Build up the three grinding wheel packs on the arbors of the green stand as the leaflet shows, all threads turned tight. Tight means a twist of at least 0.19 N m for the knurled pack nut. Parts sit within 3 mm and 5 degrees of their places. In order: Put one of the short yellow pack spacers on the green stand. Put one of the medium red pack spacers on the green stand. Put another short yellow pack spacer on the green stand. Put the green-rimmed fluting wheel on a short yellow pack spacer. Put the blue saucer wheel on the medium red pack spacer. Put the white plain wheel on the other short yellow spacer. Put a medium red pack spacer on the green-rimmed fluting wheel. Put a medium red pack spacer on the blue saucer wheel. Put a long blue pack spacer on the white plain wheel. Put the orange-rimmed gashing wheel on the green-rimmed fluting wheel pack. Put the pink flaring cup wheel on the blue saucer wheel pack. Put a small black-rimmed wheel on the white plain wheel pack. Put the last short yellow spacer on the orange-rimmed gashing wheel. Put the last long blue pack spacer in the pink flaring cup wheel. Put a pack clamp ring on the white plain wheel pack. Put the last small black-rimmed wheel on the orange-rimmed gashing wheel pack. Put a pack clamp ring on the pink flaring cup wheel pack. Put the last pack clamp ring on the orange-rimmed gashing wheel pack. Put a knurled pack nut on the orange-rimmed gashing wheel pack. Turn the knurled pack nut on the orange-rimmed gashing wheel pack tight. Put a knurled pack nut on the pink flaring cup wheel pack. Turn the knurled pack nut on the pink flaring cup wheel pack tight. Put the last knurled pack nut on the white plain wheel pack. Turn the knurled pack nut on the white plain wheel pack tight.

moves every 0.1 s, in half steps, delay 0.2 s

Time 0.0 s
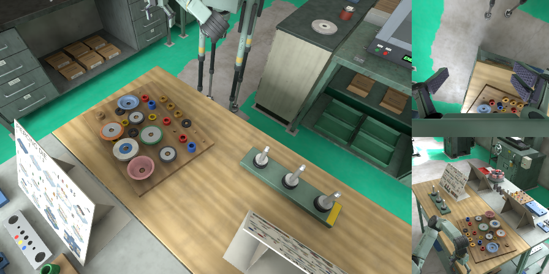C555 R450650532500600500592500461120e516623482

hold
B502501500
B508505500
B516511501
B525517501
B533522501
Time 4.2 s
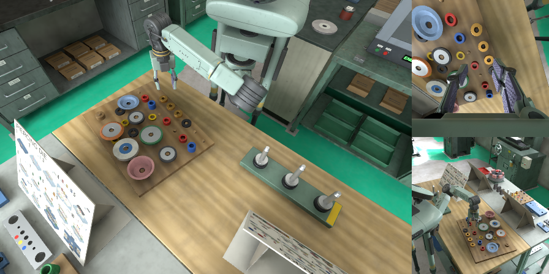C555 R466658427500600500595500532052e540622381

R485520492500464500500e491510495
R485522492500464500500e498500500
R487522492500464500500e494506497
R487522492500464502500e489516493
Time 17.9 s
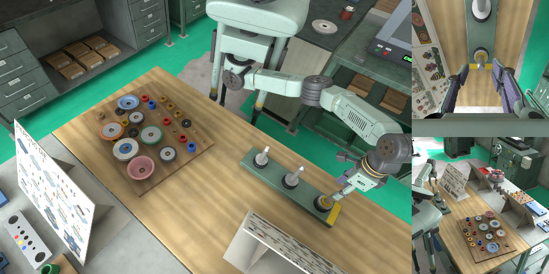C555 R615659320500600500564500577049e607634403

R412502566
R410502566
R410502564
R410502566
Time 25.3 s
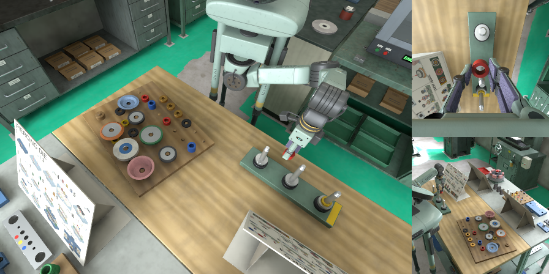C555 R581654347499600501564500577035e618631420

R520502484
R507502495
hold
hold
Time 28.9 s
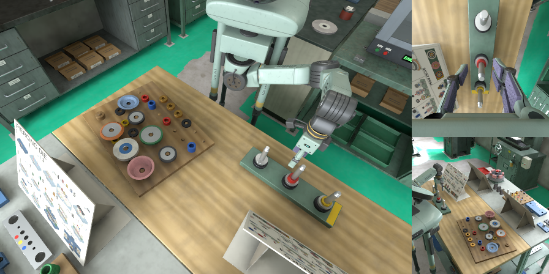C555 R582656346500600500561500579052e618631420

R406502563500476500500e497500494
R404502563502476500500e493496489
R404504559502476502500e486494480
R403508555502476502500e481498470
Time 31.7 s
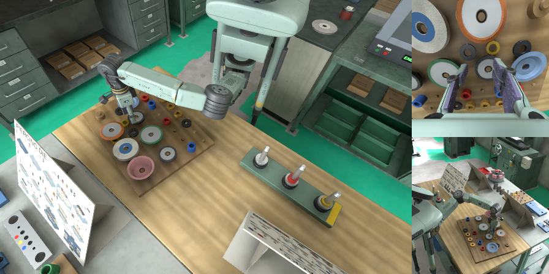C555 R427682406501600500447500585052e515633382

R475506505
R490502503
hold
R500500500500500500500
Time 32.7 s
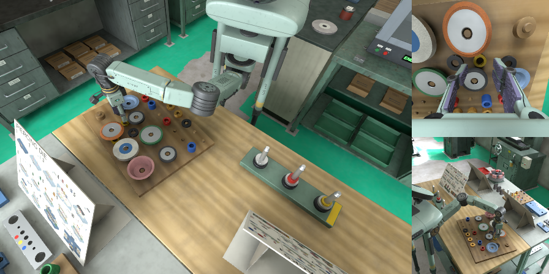C555 R418684408500600500442500582052e505634386

R502542500
R500532500
hold
R500504500
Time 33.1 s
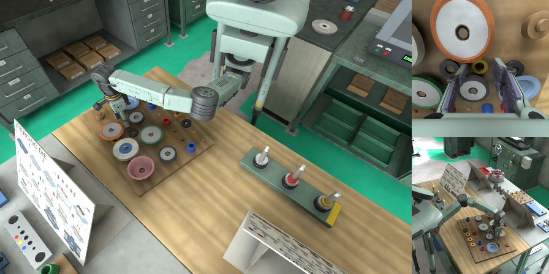C555 R418694408500600500442500582052e505638384

hold
R500500500500500500470
hold
hold
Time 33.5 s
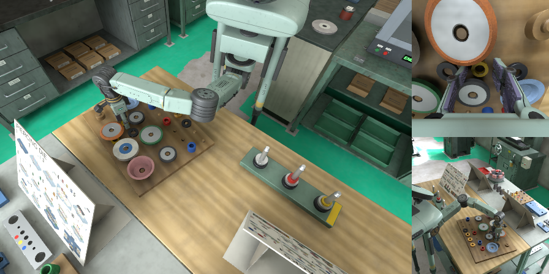C555 R418696408500600500442500582052e505639383

hold
hold
hold
hold
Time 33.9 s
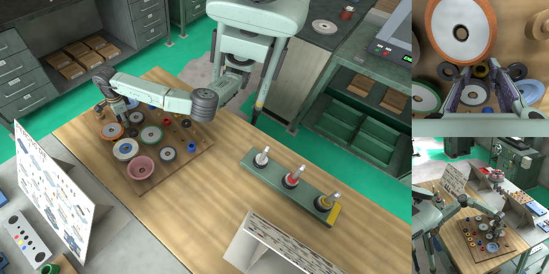C555 R418696408500600500442500581035e505639384

hold
hold
hold
R498482502
R498458504
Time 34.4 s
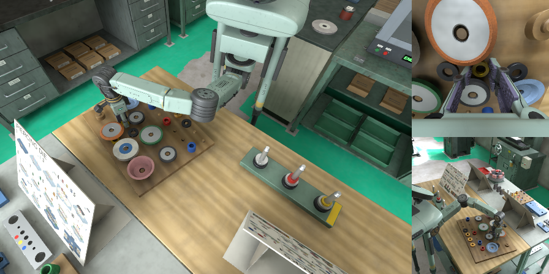C555 R418696408500600500442500581035e505639384

R500434502500506500500
R510422499500512500500
R537426490500518500500
R569444480498524500500
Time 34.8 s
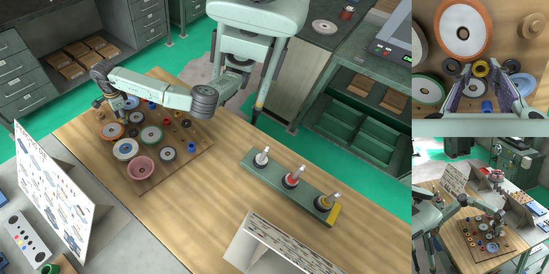C555 R418686409500600501445500583035e506634386

R590466472500526500500
R602482470500526498500
R604488470500526498500
R604488470500528498500
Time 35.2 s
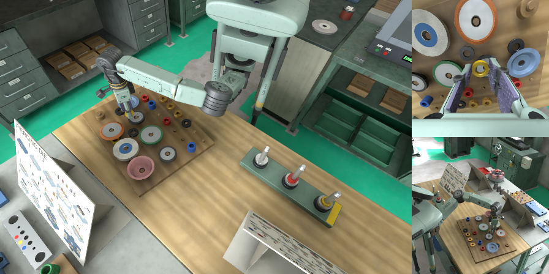C555 R431675405499600499458500591035e517630382

R604488470502528498500
R606488470502526496500e595524483
R604488470500526496500
R605490468500526498500
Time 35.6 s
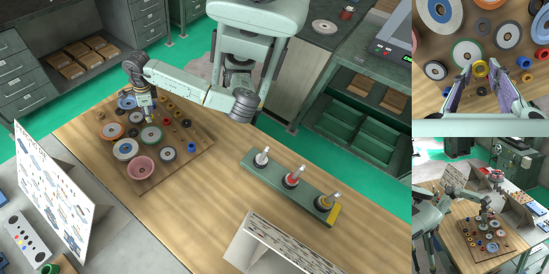C555 R453673399499600500477500597035e540631377

R602490470500526498500e602510510
R604488470500526498500e606498523
R604486470500528498500e607494533
R607488468500528498500e606498539
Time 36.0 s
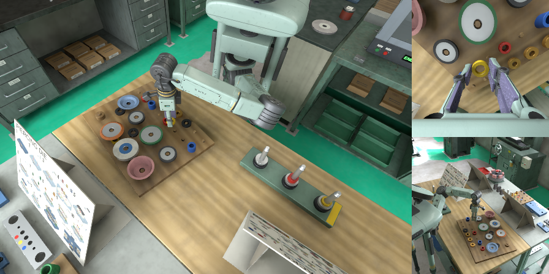C555 R479670391499600500499500600035e567636377

R604488470500526498500e601500544
R604488470500526498500e599500552
R604488470502526498500e593494562
R604488470502526498500e586492569
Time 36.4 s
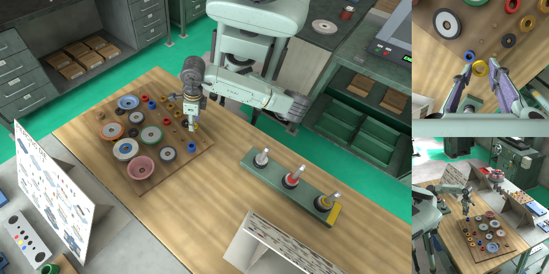C555 R499667385499600499517501599035e584636384

R605488468500528498500e582496572
R603488468498526500500e571492577
R603490466500526498500e565484582
R605492466500526498500e555486579
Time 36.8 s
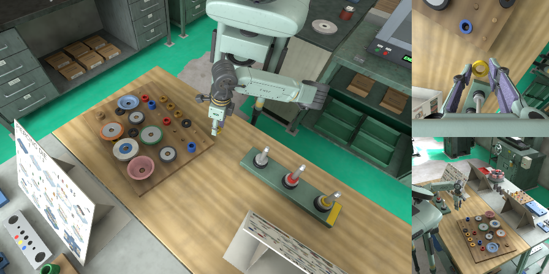C555 R521664379500600500536500593035e604635398

R601494464500526498500e545496566
R601496460500526500500e537494563
R598498457500522500500e529504548
R592498459498516498500e522504539
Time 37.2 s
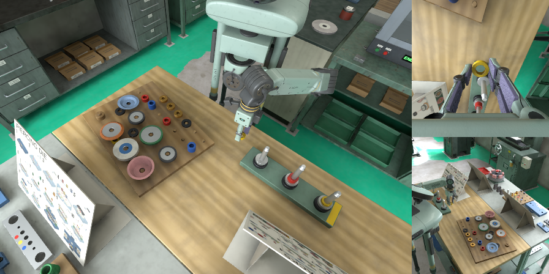C555 R543662371500600500554500584035e616633415

R570500468e512490534
R545500477e505488523
R522500488e503498508
R506502497e500500502
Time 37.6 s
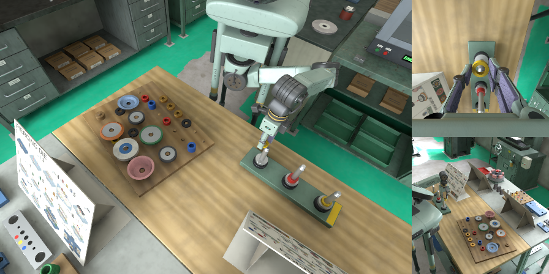C555 R562662363500600501564500577035e621633424

hold
hold
hold
hold
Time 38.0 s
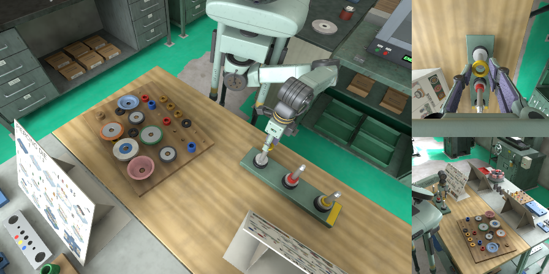C555 R565662361500600500564500577035e621632425

R498512500
R498524500
R500528500
R500530500
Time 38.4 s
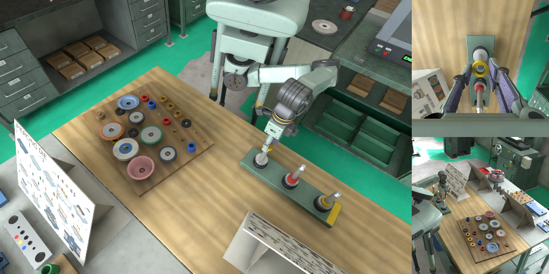C555 R565664361500600500563500577035e621633425

R500542500
R500556500
R498566500
R498566500
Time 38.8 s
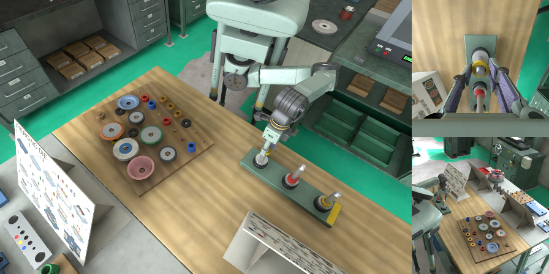C555 R565672361500600500563500577035e623636425

R498550500
R498534500
R498516502
hold
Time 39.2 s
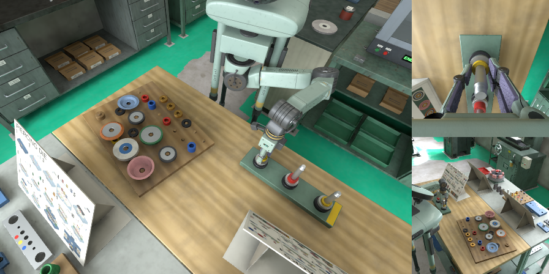C555 R565684361501600500563499577035e625643425

hold
R500500500
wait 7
R500500500500500500513
hold
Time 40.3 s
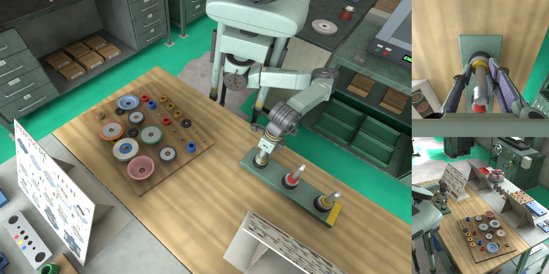C555 R565685361500600500563500577035e626644425

hold
hold
R500494500
R500476500
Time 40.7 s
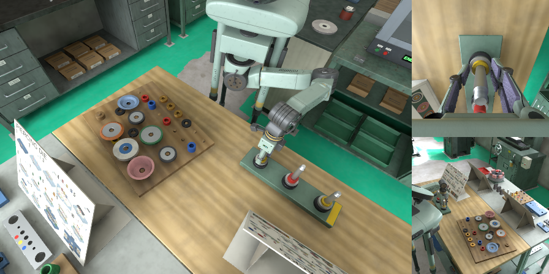C555 R565685361500600500563500577048e626644425

R498452500
R498430500
R496418502
R479418510
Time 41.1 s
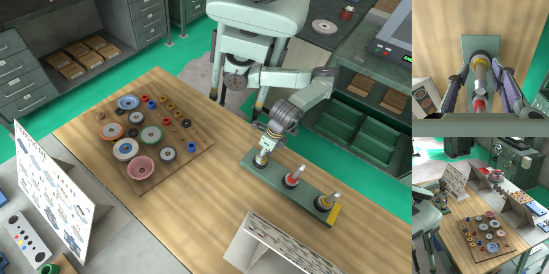C555 R565680361500600500563500577048e625642425

R457432521500500500540
R430464532500498500540
R404492541502496500540e474486463
R395508540502492500540e470494450
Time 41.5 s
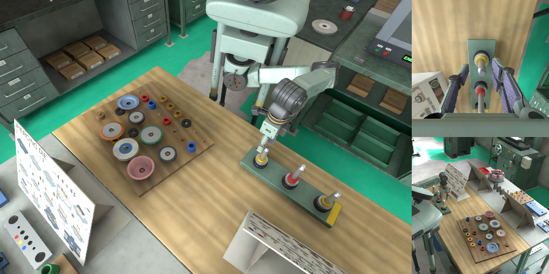C555 R561663364500600500563500577049e621633424

R395516534500490502540e464490449
R393520532500490502540e457500434
R394524528502490502537e450496434
R392528523502490502500e440482443
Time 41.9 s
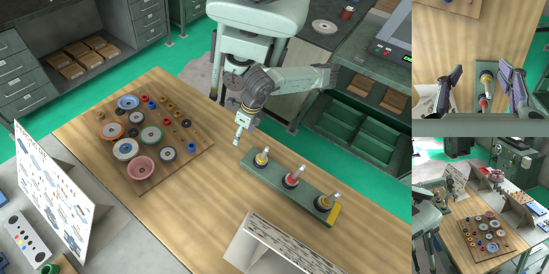C555 R539664372500600500559500581079e614629415

R393530521500490500500e433494434
R395530520500490500500e428504429
R391532519500490502500e418516424
R391530519500490502500e414516431
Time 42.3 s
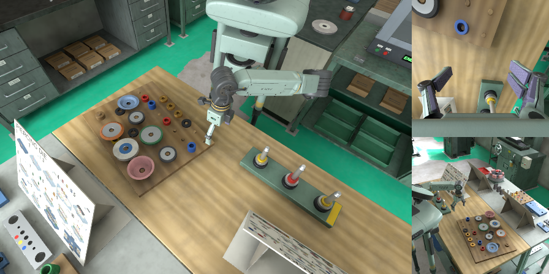C555 R516669377501600500553500585114e601627401

R393530519500490502500e410510443
R393530517500490502500e402520442
R393530519500490502500e399516452
R393532517500490502500e400510464
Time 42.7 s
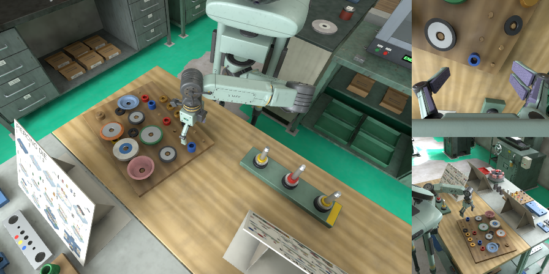C555 R493676382501600500546499589116e581629386

R395530518498490502500e395526465
R393530519500490502500e393528471
R401530516500490502500e405516485
R422522513500492502500e426506495
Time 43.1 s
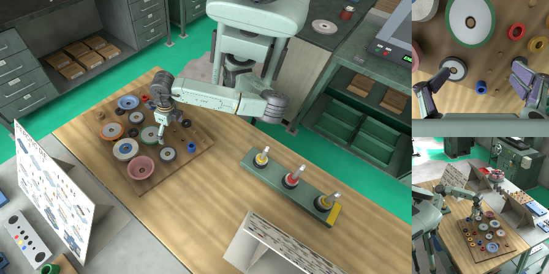C555 R470682386501600500539500592116e558633377

R447516508
R469508502498498502500
R486504500
hold
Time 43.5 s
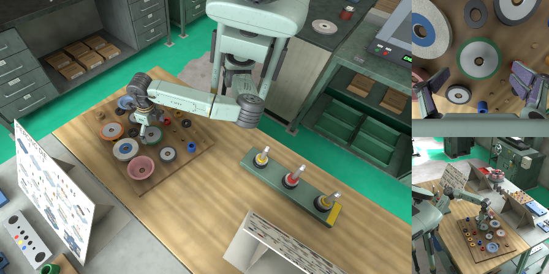C555 R452687389501600501534499594116e541635375

hold
R500504500
R500516502
R498528502
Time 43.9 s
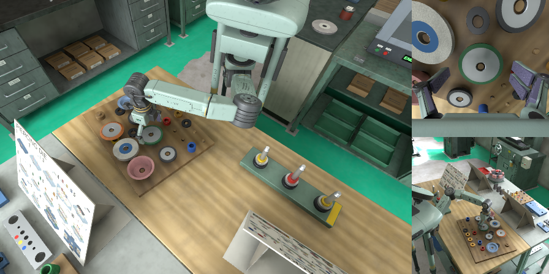C555 R451687389500600500534500594116e539635375

R498532500
R500528500
R500516500502500502500
R500506500
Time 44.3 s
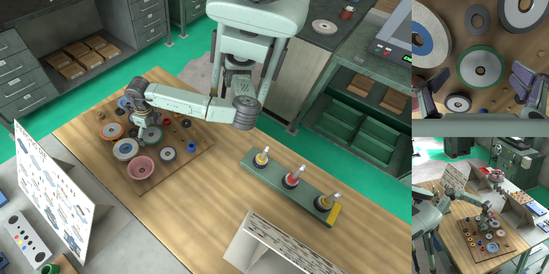C555 R450692390500600500534500594116e539637374

R500500500500500500500
R500500500500500500470
hold
hold
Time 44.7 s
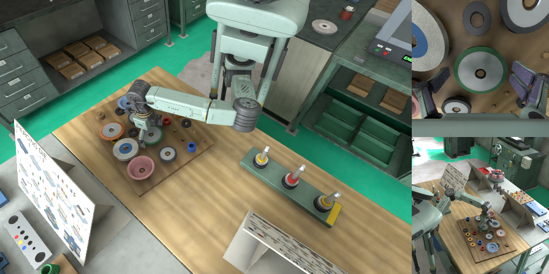C555 R450695390500600500534500594116e540639374

hold
hold
hold
hold
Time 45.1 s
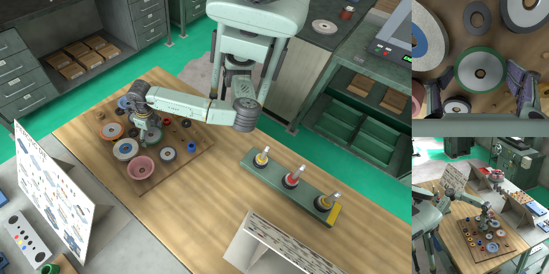C555 R450695390499600501534500594100e540639374

hold
hold
hold
R500478500
R504452500
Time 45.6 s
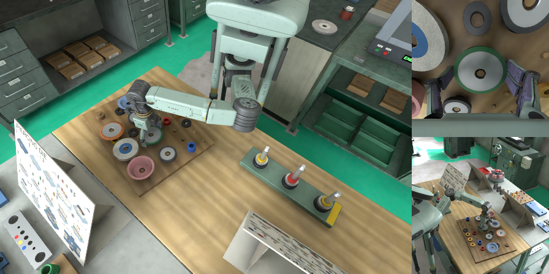C555 R450695390499600501534500594099e540639374

R518430498
R537426494498502500500
R566440488500504500500
R593458483500506498500
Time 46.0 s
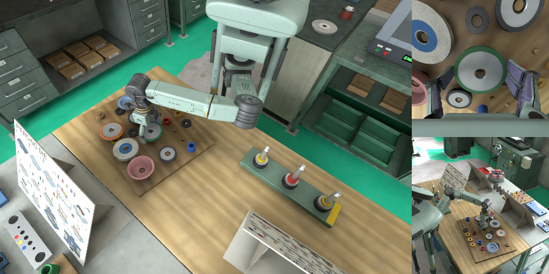C555 R452686390499600500534500594099e541635375

R603470480500506498500
R605474480500506498500
R605476480500506498500
R605476480502506498500
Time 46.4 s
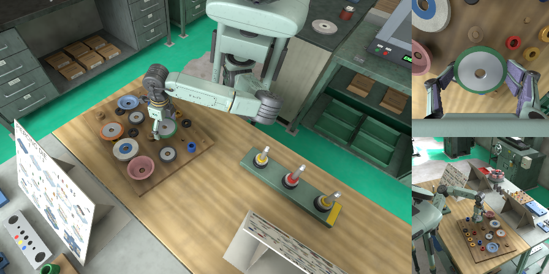C555 R470675386499600500537501593099e559632377

R605476480502506498500
R607476481500506498500
R605476480500506498500e591494551
R603474480500506498500e589484563
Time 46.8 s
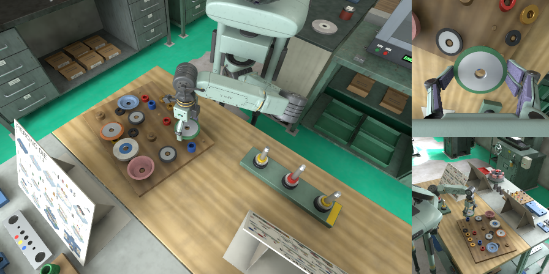C555 R493670382499600500542500591099e580635382

R607474481500506498500e584482572
R607476479500506498500e578492572
R606476476500506498500e570488575
R604478472500506500500e560494570
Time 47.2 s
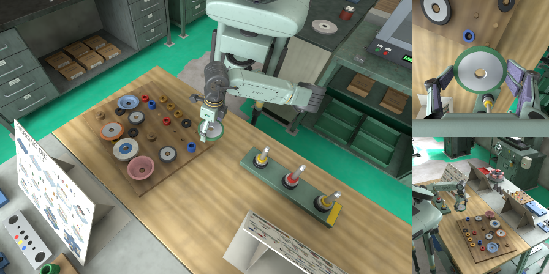C555 R515665377499600500546501589099e599634395

R603482466500506500500e548490568
R604486458500506498500e541494561
R600488454500506498500e530488556
R597492447500506498500e523496541
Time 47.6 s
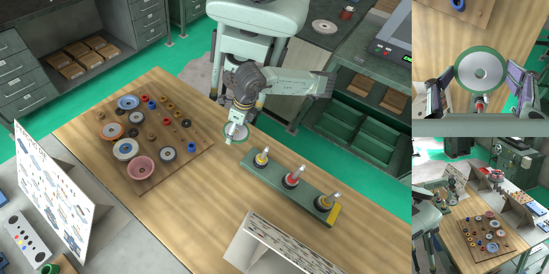C555 R538660371499600500550501586099e613633410

R595496443498504498500e515506524
R594498439498506500500e509494523
R590500438498506500500e502490514
R588498436498506498500e500502498
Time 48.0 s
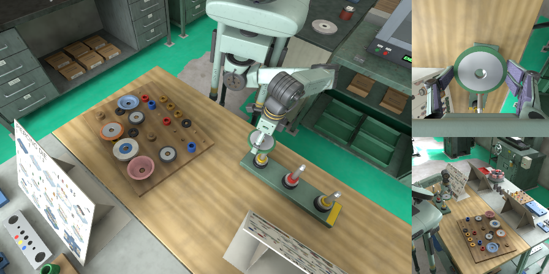C555 R559658360499600501554500584099e618633419

R590500434498506498500e498512486
R590500434498506498500e494510479
R590502436498504498500e491508477
R586502436498504498500
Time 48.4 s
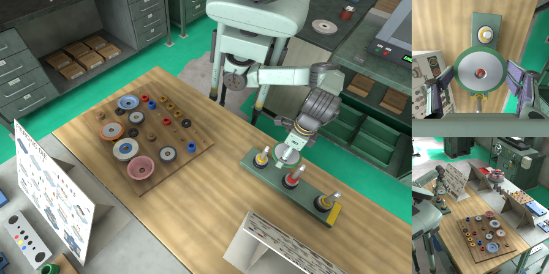C555 R579658347499600501558500581099e619633420

R588502434498506498500
R588506434498506498500
R584516436498504498500
R576524439498504498500
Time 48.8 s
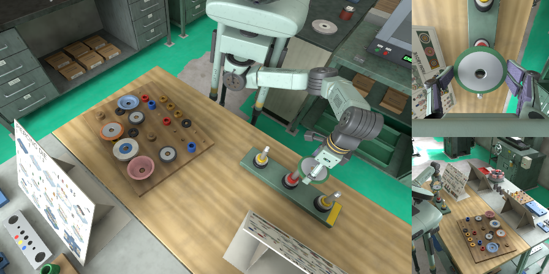C555 R599659333499600501562500579099e616635413

R556524450
R538520466
R518510482
hold
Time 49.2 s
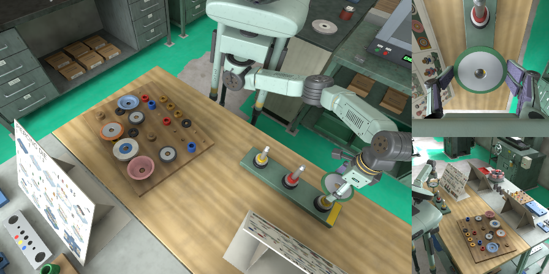C555 R615663321498600501564500577099e609637403

hold
hold
hold
hold
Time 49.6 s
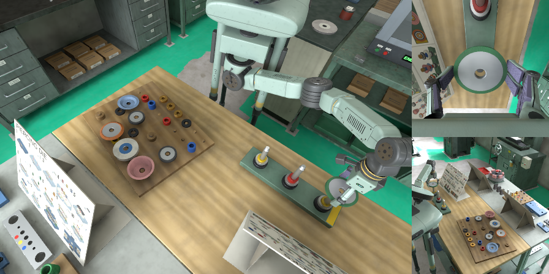C555 R617664319500600500564500577099e608637402

R498510500
R498522500
R500526500
R500528500
R500540500
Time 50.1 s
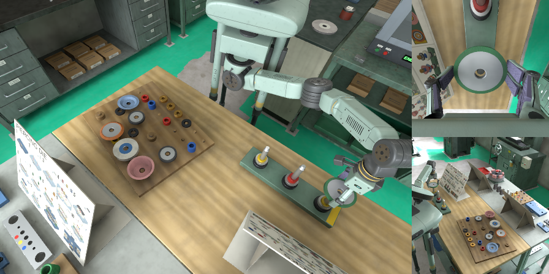C555 R617667319500600500564500577099e609638402

R500552500
R498562500
R498562500
R498548500
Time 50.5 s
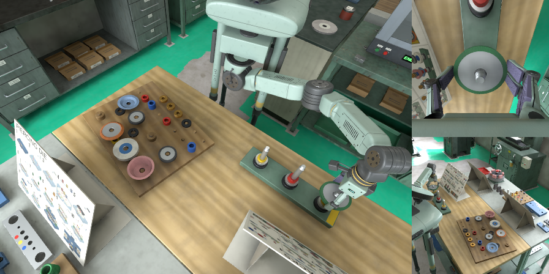C555 R617675318500600500564500577099e612643404

R498530500
R498514500
hold
hold
